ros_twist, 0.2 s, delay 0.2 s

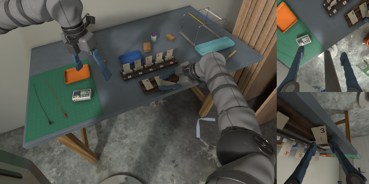R 648 63 35, -12 71 -70, -88 -40 -25, 44. L 422 252 209, 0 0 -100, 17 -99 0, 124. Camera 205 -152 609, 45 39 -80, 58 -81 -7

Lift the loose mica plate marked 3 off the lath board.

right_twist: {linear: {x: 0.000, y: 0.000, z: 0.000}, angular: {x: 0.00, y: 0.00, z: 0.00}}
right_gripper: {position: 0.024}
left_twist: {linear: {x: 0.000, y: 0.000, z: 0.000}, angular: {x: 0.00, y: 0.00, z: 0.00}}
left_gripper: {position: 0.124}
